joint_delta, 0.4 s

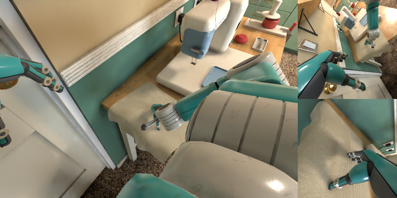R joints -16 73 -33 114 -2 -57 110, 224 -313 769, 1 -1 -100, 77 -64 1, 63, tips 11 -9 81, 13 70 82, 3 71 82, -9 70 81, -19 68 68. L joints 92 13 -53 115 87 -91 26, 247 -67 1109, 0 0 -100, -26 97 0, 63, tips 10 8 81, 14 -69 82, 3 -70 83, -8 -70 80, -19 -69 68. Torso joints 373. Head -55 52. Camera 80 -63 1257, 35 -50 -79, -82 -57 0

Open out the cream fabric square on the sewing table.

R436564507476444594566499t499501500i500500500m500499500r500500500l500500500 L501499500499500500500500 E500499
